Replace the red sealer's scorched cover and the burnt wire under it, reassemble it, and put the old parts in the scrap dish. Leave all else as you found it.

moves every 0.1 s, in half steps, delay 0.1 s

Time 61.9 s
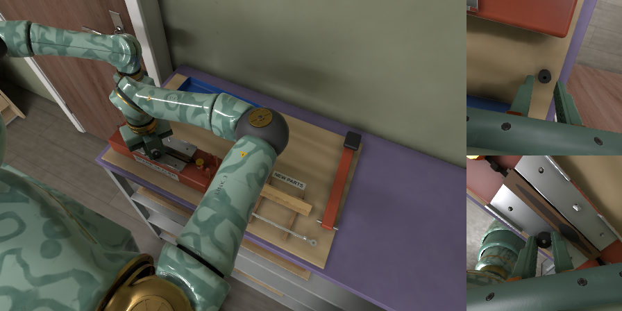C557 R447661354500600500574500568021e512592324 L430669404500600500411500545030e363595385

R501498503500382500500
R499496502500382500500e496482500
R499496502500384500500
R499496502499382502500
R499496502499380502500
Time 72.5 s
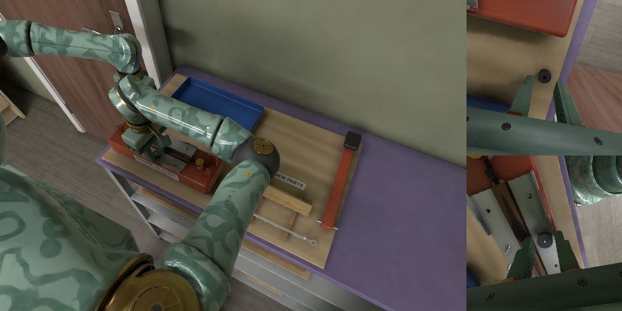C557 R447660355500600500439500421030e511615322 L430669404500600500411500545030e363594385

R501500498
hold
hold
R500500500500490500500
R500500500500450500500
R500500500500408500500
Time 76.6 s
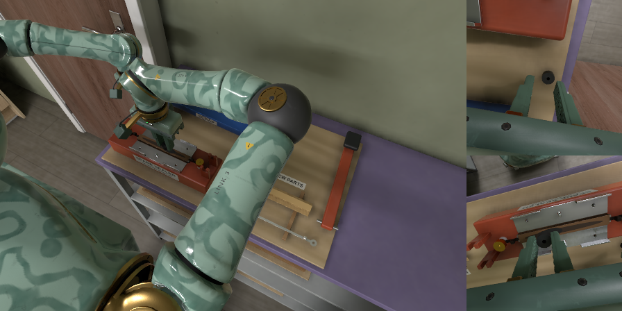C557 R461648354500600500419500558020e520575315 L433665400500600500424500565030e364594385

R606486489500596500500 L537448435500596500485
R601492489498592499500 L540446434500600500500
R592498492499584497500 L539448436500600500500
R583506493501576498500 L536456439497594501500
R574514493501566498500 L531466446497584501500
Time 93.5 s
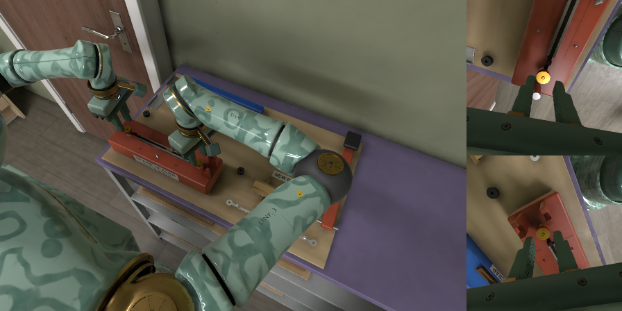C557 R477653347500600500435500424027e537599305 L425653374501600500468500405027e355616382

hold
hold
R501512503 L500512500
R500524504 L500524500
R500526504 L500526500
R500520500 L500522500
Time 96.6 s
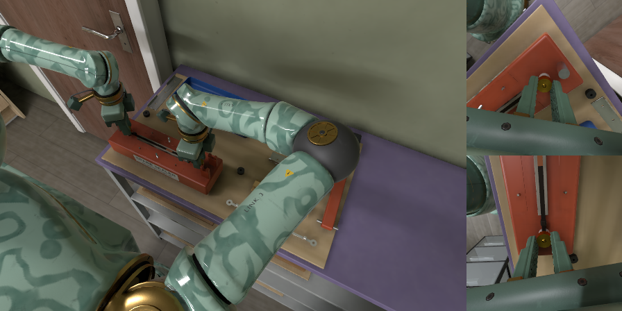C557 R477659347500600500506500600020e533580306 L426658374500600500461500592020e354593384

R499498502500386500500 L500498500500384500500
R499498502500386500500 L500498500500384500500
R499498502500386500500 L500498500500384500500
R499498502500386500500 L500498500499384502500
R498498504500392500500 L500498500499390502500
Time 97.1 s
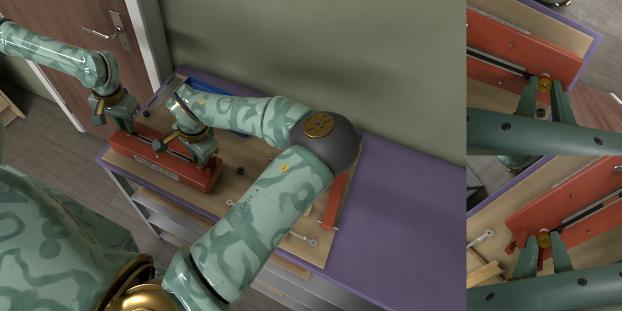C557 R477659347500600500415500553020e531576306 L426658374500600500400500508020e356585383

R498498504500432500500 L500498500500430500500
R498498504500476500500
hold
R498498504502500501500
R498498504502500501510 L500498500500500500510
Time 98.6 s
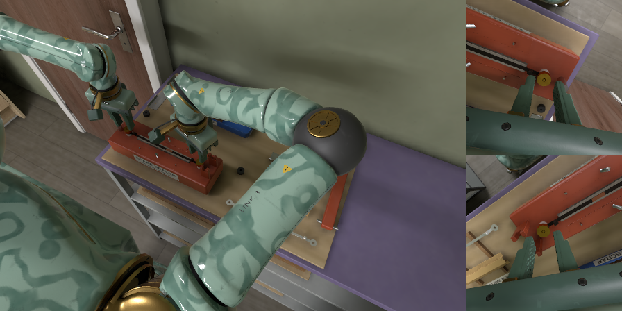C557 R477651348500600500437500578028e531572305 L426654374500600500409500541028e355584383

R501498498501618498500 L501500498500620500500
R499500497500616500500e502506501 L501500498500620500500
R500500500500616500500 L500500500500618500500
R500500500500616500500 L498500499500618500500
R500500500502618501500 L498498499500620500500
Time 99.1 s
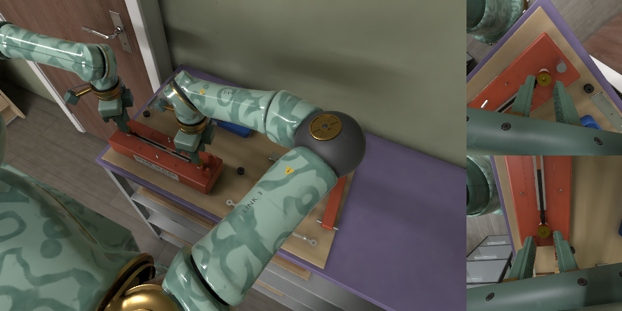C557 R477651348500600500550500587028e532576305 L426654374500600500508500600028e354594384

R499498497501618498500 L499498497500620500500
R499498497501616498500 L501500498498618499500e500538500
R498500499500616500500 L500502500498618499500
R500502500500616500500 L500500500500618500500
R501500498501616498500 L501498498501618498500
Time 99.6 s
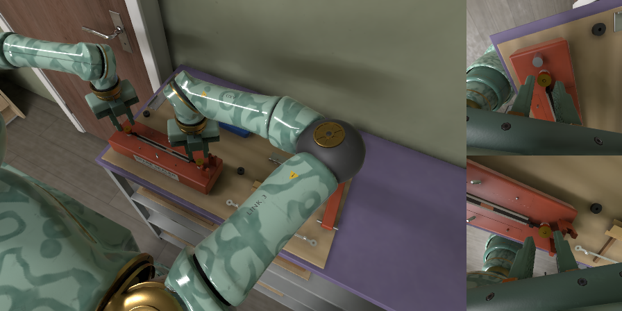C557 R477651348500600500600500495028e534580305 L426654375500600500593501537028e354603384

R501498498501616498500 L499500497501620498500
R498498499500618500500 L498500499500620500500
R500500500500618500500 L500500500500618500500
R500500500501616498500 L500500500500618500500e504538495
R499500497501616498500 L499500497500620500500
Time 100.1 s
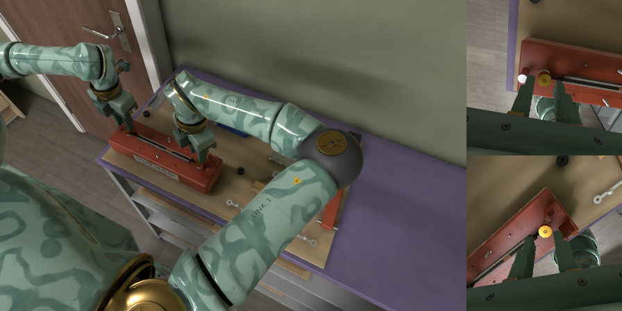C557 R478651348500600500541500409028e535585305 L426654375500600500573500432028e354611383

R499500497501616498500 L499500497498618499500
R501500498500616500500 L501498498498620499500
R500502500500612500500 L500502500500614500500e508540490
R500522500500588500500 L500512500500588500500
R498538499501558498500 L500522500500558500500
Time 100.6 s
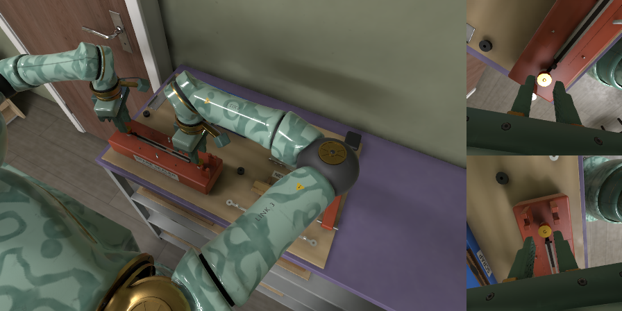C557 R477653348500600500445500417028e536592305 L426655374500600500480500402028e356621381

R501536498501528498500 L500520500500528500500
R501522498 L499512497500508500500
R499510497 L499504497
R498502499500500500472 L499502497500500500472
L500500500
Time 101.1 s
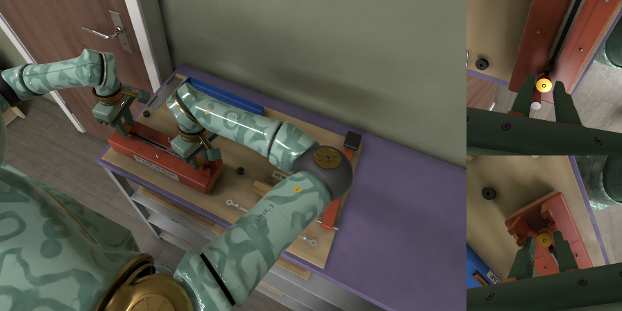C557 R477659348500600500435500424021e536596306 L426658374500600500467500405021e356625379

hold
hold
R500498500502492501500 L500498500500492500500
R500498500501452503500e501482498 L500498500500450500500
R500498500499408502500 L500498500500406500500
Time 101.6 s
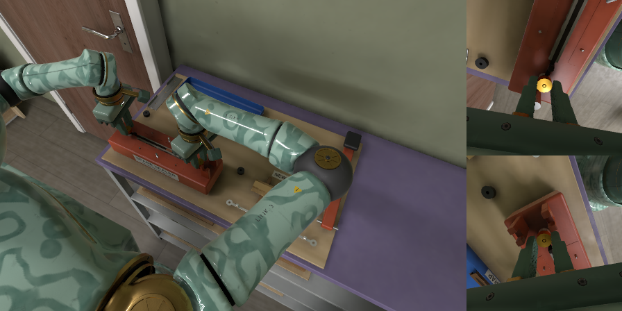C557 R477659348500600500447500415021e536595305 L426658374500600500482500402021e356624380

R499498502500390500500 L500498500502388501500
R499498502500386500500 L500498500502384501500e494468509
R501498503500386500500 L500498500502384501500
R501498503500386500500 L500498500502384501500
R501498503500384500500 L500498500500384500500
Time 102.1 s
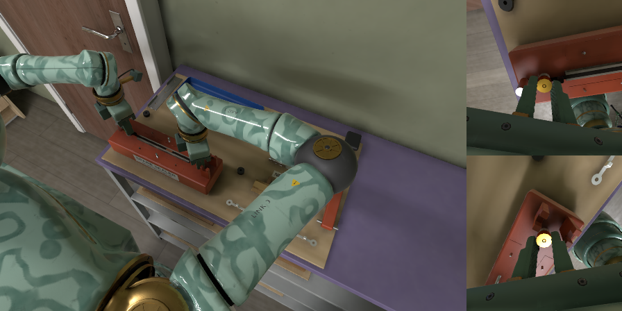C557 R477659347500600500547500412021e535588306 L426658374500600500578500438020e354615382

R501498503500384500500 L498498499500382500500
R501498503500386500500 L498498499499384502500
R501498503502386501500 L500498500499384502500e500474504
R500498504502386501500 L500498500501382503500
R498498504502386501500 L500498500502384501500
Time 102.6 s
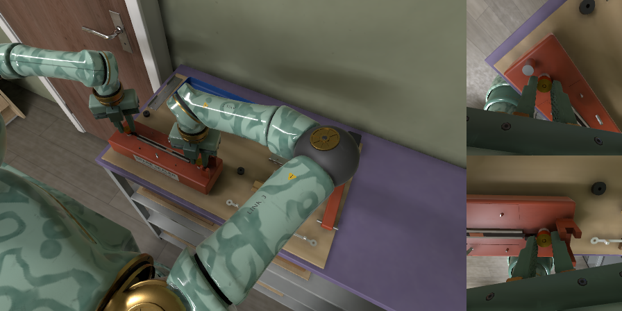C557 R478659347500600499600500500021e534583306 L426658374500600500591500542020e354607383

R498498504502384501500 L500498500500384500500
R498498504502386501500 L500498500500382500500
R498498504502386501500 L500498500500382500500
R498498504500386500500 L500498500500384500500
R498498504500386500500 L500498500500384500500
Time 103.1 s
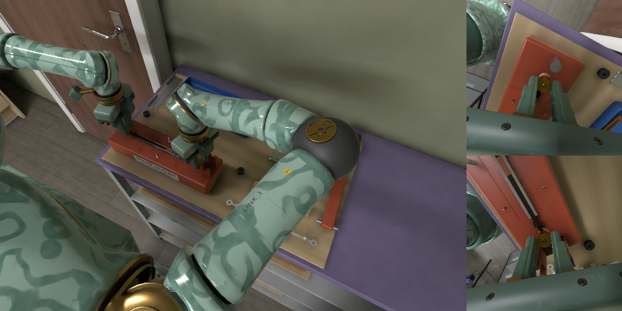C557 R478659347500600500548500588021e532579307 L426658374500600500504500600020e354599384

R498498504499384502500 L498498499500384500500
R498498504501384503500 L498498499499384502500e504480500
R498498504501384503500 L500498500499382502500
R498498504500386500500 L500498500500382500500
R498498504500386500500 L500498500502384501500
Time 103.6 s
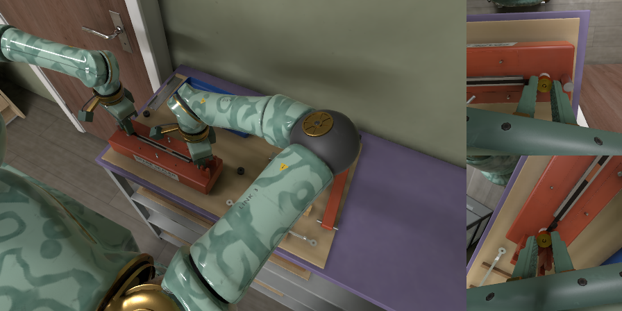C557 R478659347500600499445500583021e531575307 L426658374500600500413500549020e354592384

R498498504500386500500 L500498500500384500500
R499498502502392501500 L500498500500392500500
R499498502502432501500 L500498500500432500500
hold
R499498502500496500500 L500498500500496500500
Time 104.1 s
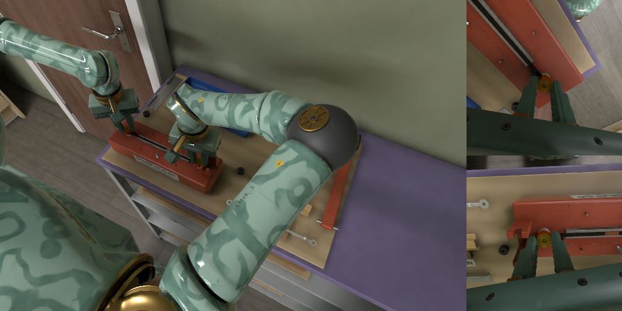C557 R478659348500600500403500525021e530573307 L426658374500600500403500478020e355587383

hold
hold
R499498502502502501510 L500498500500500500510
R499498502502502501507 L500498500500500500508
hold
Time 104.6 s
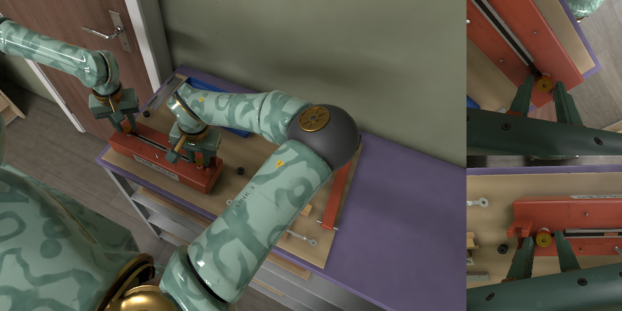C557 R478659348500600500403500525030e530573307 L426658375500600500403500477027e355586383

hold
R498494499500504500500 L499498497500504500500
R498470499500520500500e493478495 L501484498500520500500
R500448500500542500500 L500470500500542500500
R499460497500574500500 L498476499500574500500
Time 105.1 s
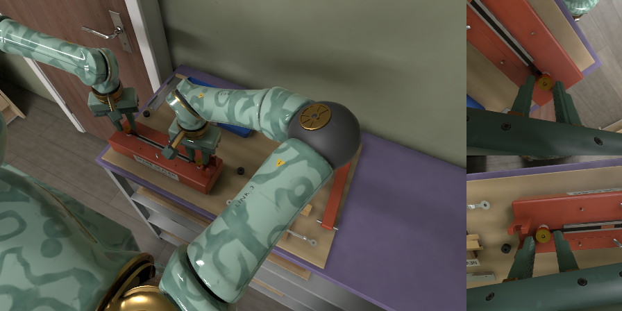C557 R477653348500600500408500540028e529570305 L426655375500600500400500493028e355586383

R499486497500602500500 L499492497500604500500
R500500500500614500500 L500500500500616500500
R500500500500616500500 L500500500500618500500
R501498498500616500500 L498500499500620500500
R501498498500616500500 L499500497500620500500e499536502
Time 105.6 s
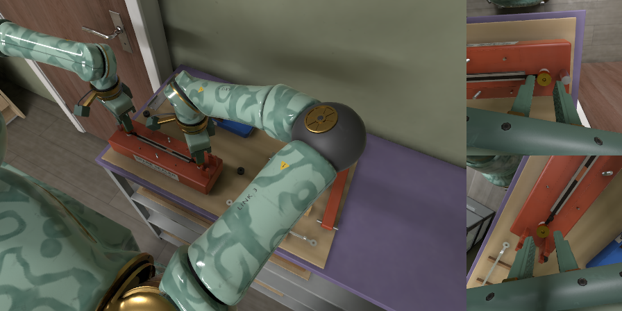C557 R477651348500600500487500599028e531571304 L426654374500600500444500583028e354592384

R500500500500618500500 L500500500500620500500
R498500499500616500500 L500500500498618499500
R498500499501616498500 L500500500498618499500
R501500498501616498500 L499500497500618500500
R500500500500616500500e502506501 L499498497501618498500
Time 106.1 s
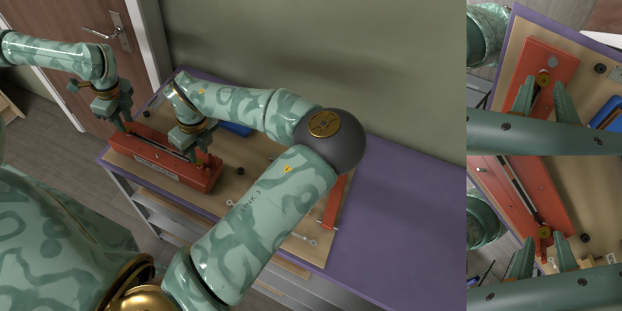C557 R477651348500600500582500557028e532574305 L426654374500600499550501587028e354601384

R501500498500616500500 L501498498501620498500
R499498497500616500500 L500500500500620500500
R498498499501616498500 L500500500500618500500e504536495
R500500500501616498500 L499500497500618500500
R500500500500618500500 L498500499500618500500
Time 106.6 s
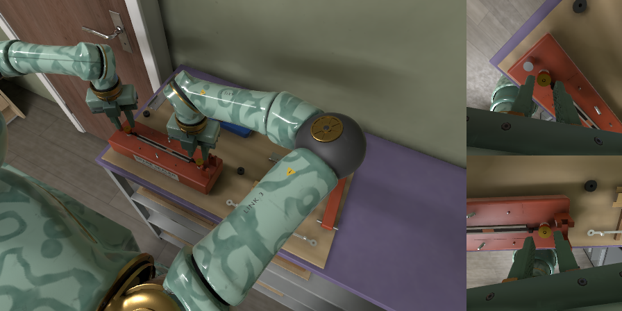C557 R477651348500600500588500453028e533576305 L426654374500600500600500493028e354610383

R501500498500618500500 L500500500500618500500
R501498498501616498500 L500500500500618500500e507538494
R498500499501616498500 L499500497498620499500
R498500499500616500500 L499500497498618499500
R501500498500616500500 L500500500500618500500
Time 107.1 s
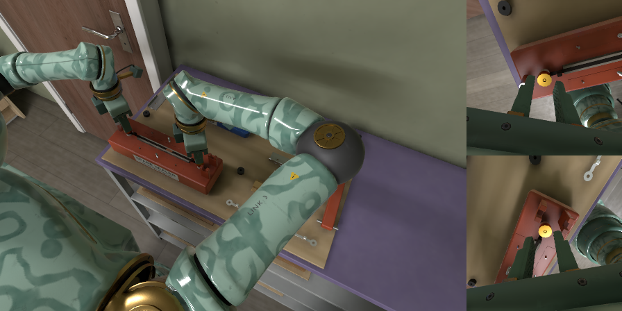C557 R477651348500600500499500400028e534581305 L425654374500600500537500407028e356619381

R501502498500612500500 L501502498500614500500e505522493
R499522497500588500500 L501512498500590500500e500514496
R498538499501556498500 L498520499500558500500e496518494
R500536500501528498500 L498520499498528499500e496518494
R500522500 L500512500
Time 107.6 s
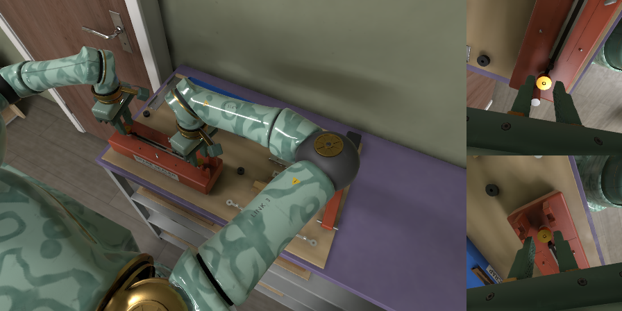C557 R477658348500600500435500424028e535588306 L426658374500600500468500405028e356624380

hold
R499502497500500500472 L501500498500500500472
hold
hold
hold
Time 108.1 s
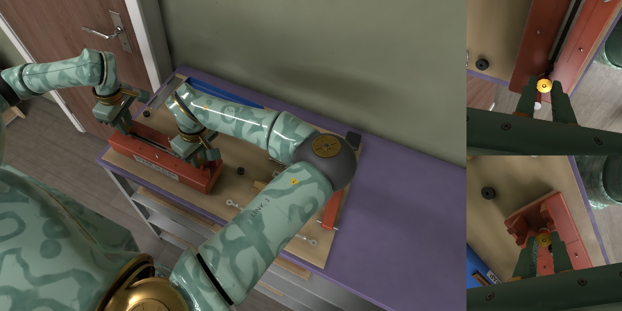C557 R477659348500600500435500424020e535589306 L426658374500600500467500405021e356625380

R500500500500492500500 L498500499500492500500
R500500500500452500500 L498500499502450501500
R502500501500410500500 L498500499502406501500
R502500501500390500500e493472501 L498500499502388501500
R502500501500386500500 L498500499499384502500
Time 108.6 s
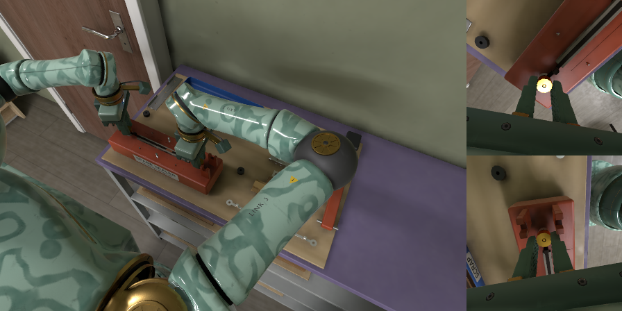C557 R477659348500600500485500401020e534585306 L426658374501600501523500403021e355620381

R502500501500384500500 L498500499499382502500e497470507
R501500503500384500500 L500500500501382503500
R501500503500386500500 L500500500502382501500
R501500503500386500500 L500500500502382501500
R500500504502384501500 L500500500500382500500
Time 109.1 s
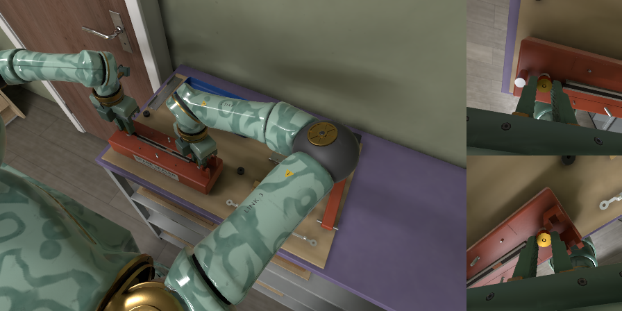C557 R477659347500600499580499440020e533580306 L426658374500600501597500477021e354611383

R500500504502384501500 L500500500499382502500
R500500504502384501500 L500500500499384502500
R500500504502384501500 L500500500500384500500e499478502
R500500504502384501500 L500500500500382500500
R498500504500384500500 L500500500500382500500
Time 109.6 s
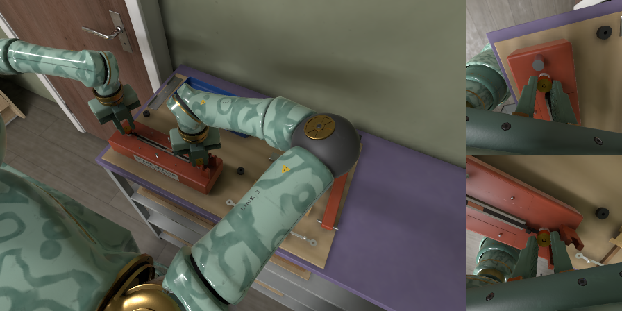C557 R478659347500600500591500542020e531577306 L426658374500600500565500576021e354603384

R498500504500384500500 L500500500500382500500
R498500504501386503500 L500500500500384500500
R498500504501384503500 L500500500500384500500
R497500503502384501500e490486503 L500500500499384502500
R497500503500386500500 L500500500499384502500
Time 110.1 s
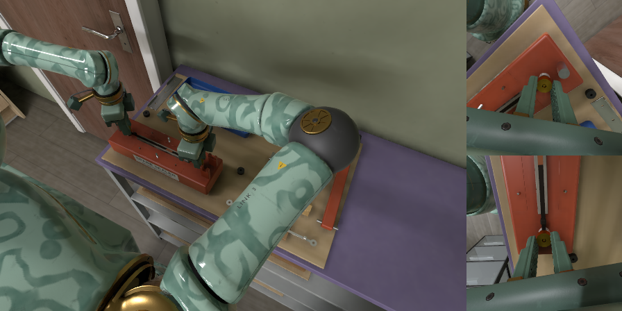C557 R478659347500600500507500600020e530573307 L426658374500600499462501592021e354595384

R497500503499384502500 L500500500502382501500
R497500503499384502500 L500500500502384501500
R497500503499384502500 L500500500500384500500e504482500
R497500501500384500500 L500500500500382500500
R497500501502392501500 L500500500500390500500
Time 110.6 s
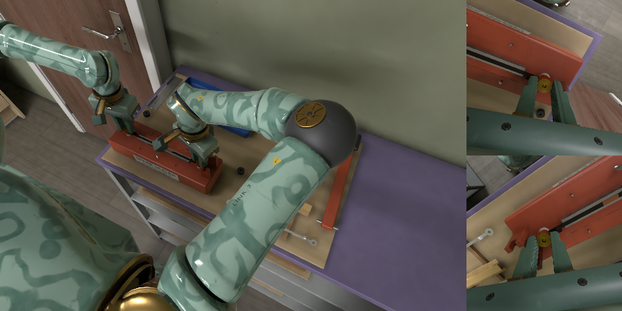C557 R478659348500600500415501553020e528571307 L426658374500600500400500507020e355589384

R497500501502434501500 L500500500500432500500
R497500501500476500500
L500500500500496500500
hold
hold
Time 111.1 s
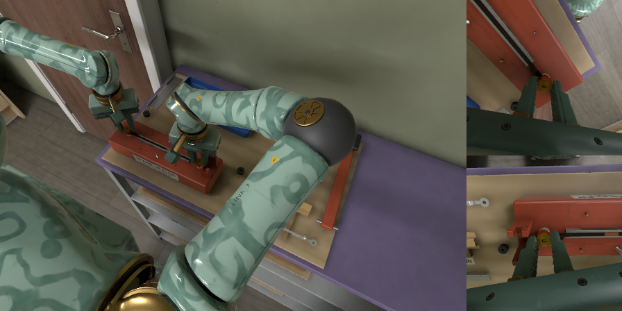C557 R478659348500600500403501525020e528571307 L426658374500600500403500477020e355586383

R497500501499500502510 L500500500500500500510
R497500501499500502508 L500500500500500500507
hold
hold
R501494498503504499500 L501496498500504500500
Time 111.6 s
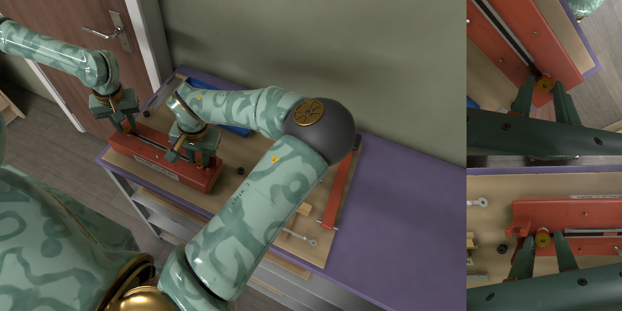C557 R477659348500600499403500525028e528571307 L426658374500600500403500477027e355586383

R501468498501520498500 L500482500500520500500
R500446500500542500500 L500468500500542500500
R498460499500574500500e501478487 L499474497500576500500
R499486497500602500500e500488494 L499492497500604500500
R500498500500614500500 L500500500500616500500
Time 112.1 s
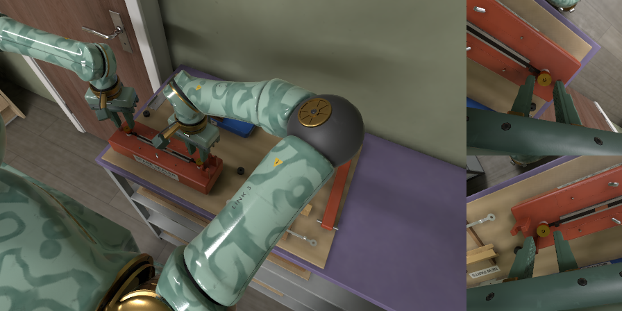C557 R477651348500600500429500571028e528566305 L426654374500600500405500531027e354587383

R500500500500616500500 L499500502500618500500
R498500499500616500500 L498500499500618500500
R499500497500616500500 L499500497498618499500
R501500498500616500500 L501500498498618499500
R500500500501616498500 L500500500500620500500
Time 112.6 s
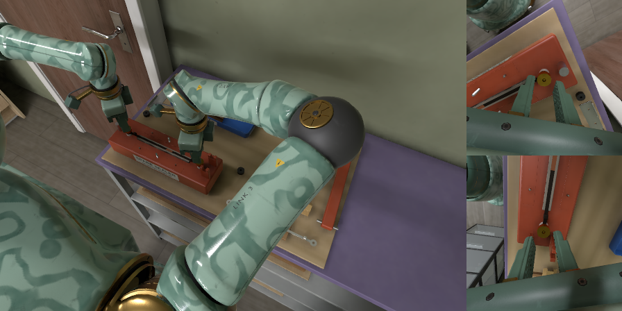C557 R477651348500600499530501595028e529568305 L426654374500600499486501599027e354595384

R500498500501616498500 L498500499500618500500e500536500
R498498499503618499500 L499500497500620500500
R501500498502618501500e503502497 L499500497500620500500
R501500498500616500500 L501500498500618500500
R501500498500616500500 L500500500498618499500
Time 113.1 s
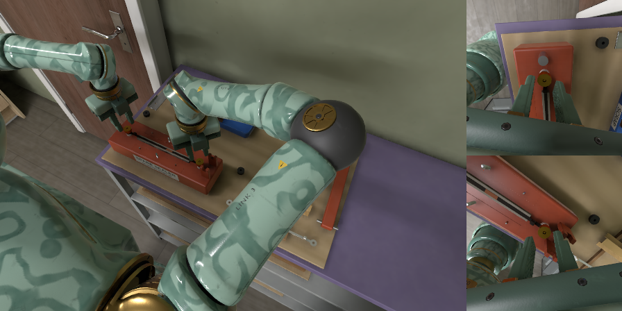C557 R478651348500600500599500517028e530569304 L426654374499600500583501556027e354604384

R498500499500616500500 L500500500498618499500
R498500499500616500500 L498500499501618498500
R500498500501616498500 L499500497501618498500e502538494
R500498500501616498500 L500500500500618500500
R499500497500616500500 L500500500500620500500
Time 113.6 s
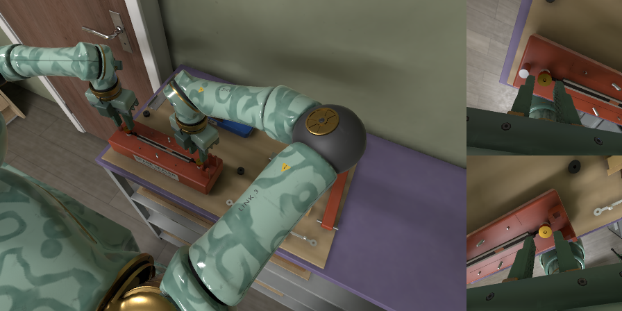C557 R477651348500600500560500420028e531572305 L426654374500600500587500450027e355613383

R501500498500616500500 L501500498500618500500
R501500498500616500500e502506501 L501500498498618499500e508540490
R498498499500618500500 L499498497498620499500
R498502499500612500500 L498502499500614500500e505522493
R501522498500588500500 L500512500500588500500
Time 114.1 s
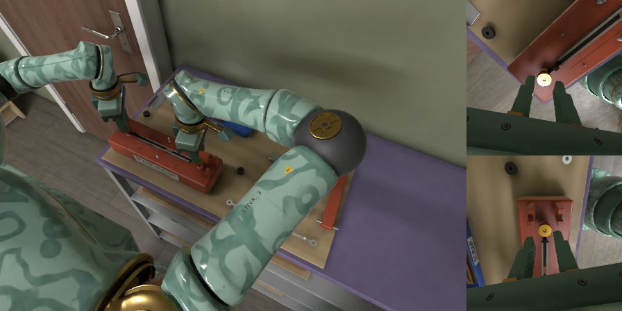C557 R477651348500600500458500409028e532575305 L425654374500600500494500400027e356621381

R501540498501558498500 L500522500500558500500e498516495
R500536500500530500500 L500520500500530500500e495510496
R498522499 L498512499e497506497
hold
R501502498500498500472 L499500497500500500472
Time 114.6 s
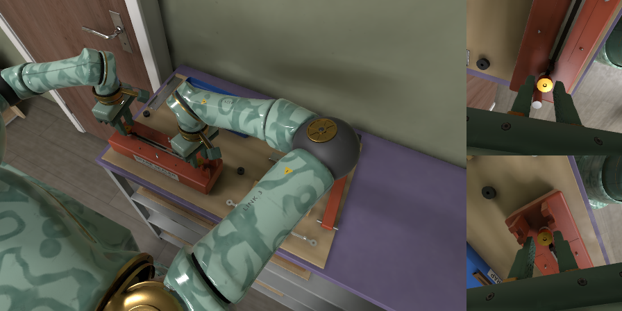C557 R477659348500600500434500424028e533580306 L426658374500600500467500406027e356624379

hold
L500500500
hold
R500500500501492498500 L501500498500490500500
R500500500501452498500 L501500498500450500500
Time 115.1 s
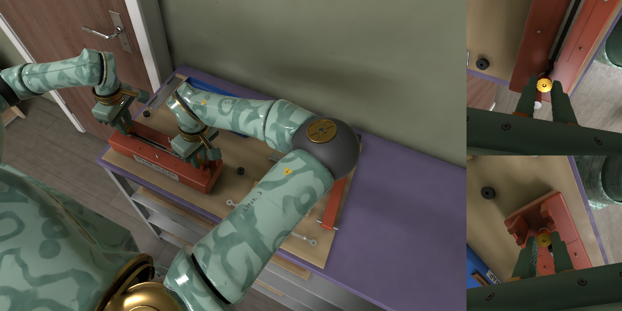C557 R477659348500600500437500423021e532580306 L425658374500600500470500405021e356624380

R501498503500410500500 L501500498500408500500
R501498503499390502500 L500500500502388501500
R501498503500386500500 L500500500502384501500
R501498503502384501500 L500500500500382500500e495472507
R501498503502386501500 L500500500500384500500
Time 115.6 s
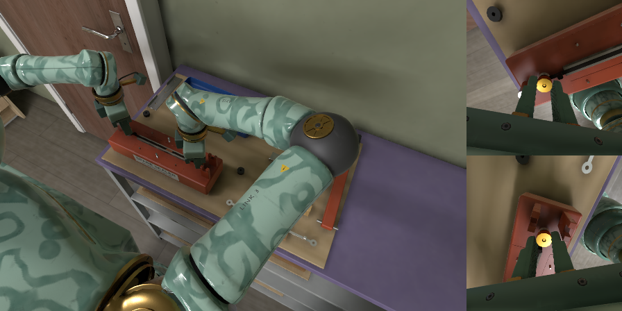C557 R477659347500600499528500404021e531577307 L426658374500600500563500423021e354616382

R501498503500386500500e491482501 L500500500502384501500e498486504
R501500503500384500500 L500500500501382503500e500470506
R500500504502384501500 L500500500499384502500
R500500504502384501500 L500500500500384500500
R500500504502386501500 L499498502502382501500
